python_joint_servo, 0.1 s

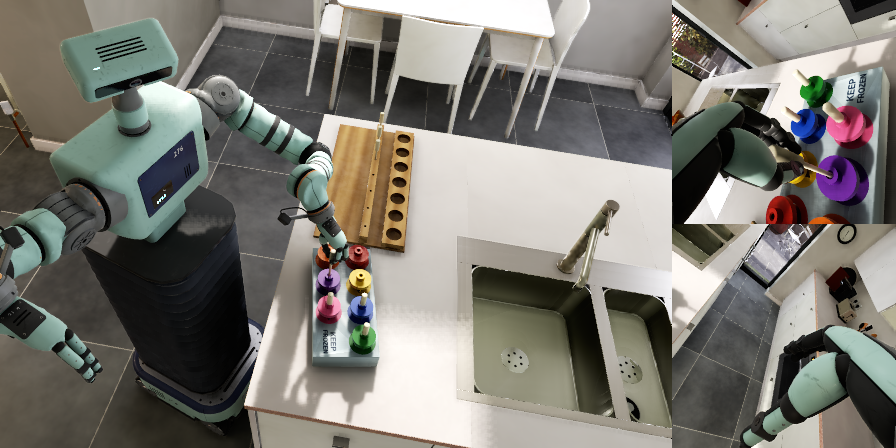R joints -18 106 70 92 148 -127 60, 313 -466 503, 0 0 -100, 100 0 0, 81, tips 13 -10 103, 18 89 104, 3 90 105. L joints 52 28 -35 114 79 -130 95, 467 69 183, -1 1 -100, -98 20 1, 5, tips 13 -29 104, 21 -46 105, 5 -48 105. Torso joints 356. Base. Camera 728 -578 1160, -24 59 -77, 89 46 8
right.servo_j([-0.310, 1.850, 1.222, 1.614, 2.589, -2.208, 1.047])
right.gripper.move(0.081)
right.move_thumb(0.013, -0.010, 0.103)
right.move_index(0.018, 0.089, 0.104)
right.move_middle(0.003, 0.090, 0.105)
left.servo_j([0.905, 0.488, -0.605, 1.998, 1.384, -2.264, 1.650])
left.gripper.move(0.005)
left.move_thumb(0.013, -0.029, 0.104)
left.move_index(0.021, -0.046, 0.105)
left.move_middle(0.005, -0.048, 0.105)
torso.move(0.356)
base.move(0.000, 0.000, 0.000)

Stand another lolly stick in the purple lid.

right.servo_j([-0.310, 1.851, 1.222, 1.613, 2.589, -2.208, 1.047])
left.servo_j([0.905, 0.490, -0.604, 1.999, 1.387, -2.264, 1.651])
left.gripper.move(0.006)
left.move_thumb(0.013, -0.028, 0.104)
left.move_index(0.021, -0.047, 0.105)
left.move_middle(0.005, -0.049, 0.105)
